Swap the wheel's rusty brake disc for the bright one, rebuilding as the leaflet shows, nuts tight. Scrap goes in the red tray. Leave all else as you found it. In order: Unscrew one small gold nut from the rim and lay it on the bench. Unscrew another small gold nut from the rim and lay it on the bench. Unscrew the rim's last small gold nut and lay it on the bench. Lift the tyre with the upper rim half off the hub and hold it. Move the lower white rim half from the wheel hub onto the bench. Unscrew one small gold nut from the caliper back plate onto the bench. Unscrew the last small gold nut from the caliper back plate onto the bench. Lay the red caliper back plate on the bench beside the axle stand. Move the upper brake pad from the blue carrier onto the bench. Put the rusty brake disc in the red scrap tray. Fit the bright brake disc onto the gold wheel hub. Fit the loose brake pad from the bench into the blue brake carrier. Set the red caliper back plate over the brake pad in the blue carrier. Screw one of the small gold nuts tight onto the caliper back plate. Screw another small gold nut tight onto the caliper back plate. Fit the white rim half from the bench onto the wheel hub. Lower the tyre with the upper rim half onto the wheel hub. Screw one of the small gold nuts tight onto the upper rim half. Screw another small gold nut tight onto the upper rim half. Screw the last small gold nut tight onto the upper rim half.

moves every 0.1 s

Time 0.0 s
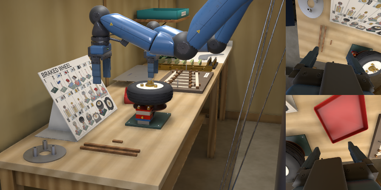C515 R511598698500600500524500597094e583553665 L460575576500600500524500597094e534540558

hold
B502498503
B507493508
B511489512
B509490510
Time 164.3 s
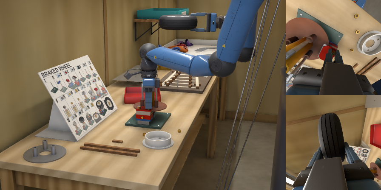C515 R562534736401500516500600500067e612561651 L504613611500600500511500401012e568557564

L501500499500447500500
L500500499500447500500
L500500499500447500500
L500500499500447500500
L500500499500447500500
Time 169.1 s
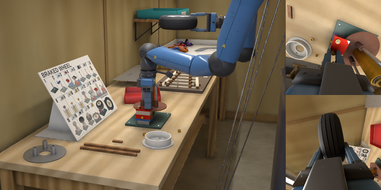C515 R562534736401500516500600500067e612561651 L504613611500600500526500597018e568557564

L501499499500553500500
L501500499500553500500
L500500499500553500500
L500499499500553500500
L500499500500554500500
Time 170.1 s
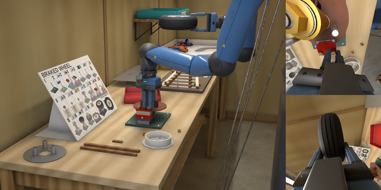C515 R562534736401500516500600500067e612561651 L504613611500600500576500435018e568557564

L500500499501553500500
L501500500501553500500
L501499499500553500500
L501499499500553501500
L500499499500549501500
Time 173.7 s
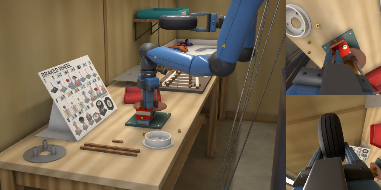C515 R562534736401500516500600500067e612561651 L504613611500600500441500580012e568557564

L501501499500446500500
L501501499500446500500
L500500499500450500500
L500498499500469500500
L500495499500489500500
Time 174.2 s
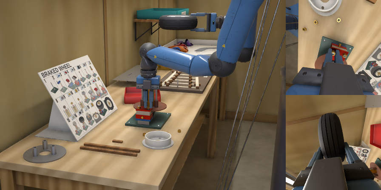C515 R562535736401500516500600500067e612561651 L504613611500600500401500515012e568557564

hold
hold
hold
L500491499501504500500
L498484497501509500500
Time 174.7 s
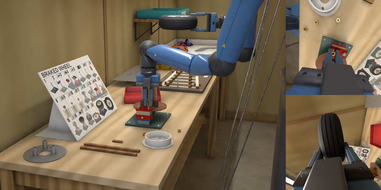C515 R562534736401500516500600500067e612561651 L504609611500600500402500519012e568557564

L494486492500517500500
L490491486500526500500
L486496481500533500500
L483501477500538500500
L482507477500541500500
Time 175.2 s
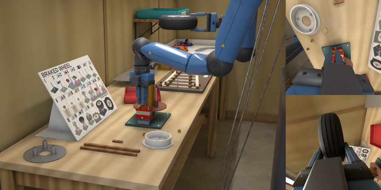C515 R562534736401500516500600500067e612561651 L496607602500600501428500569012e566557562

L483513479500543501500
L486519482500544501500
L489524485499544501500
L492527488500541501500
L494529491500538500500
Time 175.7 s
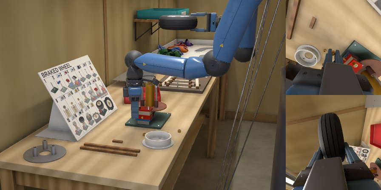C515 R562534736401500516500600500067e612561651 L490620594500600500499500600012e563556561

L497529495500533500500
L498526497500527501500
L499521498500521501500
L500516499500515500500
L501512499500508500500
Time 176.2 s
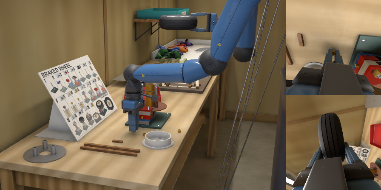C515 R562534736401500516500600500067e612561651 L489632593500600500540500592012e560555561

L501509499
hold
L501501499
hold
hold
L501500499500500500511
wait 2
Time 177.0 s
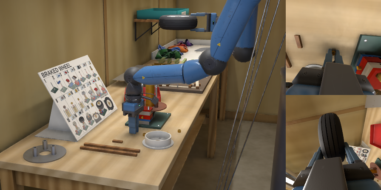C515 R562534736401500516500600500067e612561651 L489634593500600500541500591012e560555561

hold
hold
hold
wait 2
L500492500500505500500
L500485500500511500500
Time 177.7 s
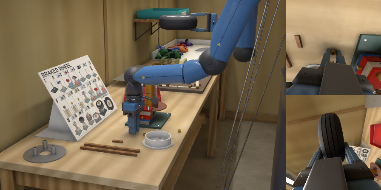C515 R562534736401500516500600500067e612561651 L489633593500600500543500590023e560555561

L500482500500520500500
L501480500500529500500
L501478502500537500500
L502477503500542500500
L502477505500545500500
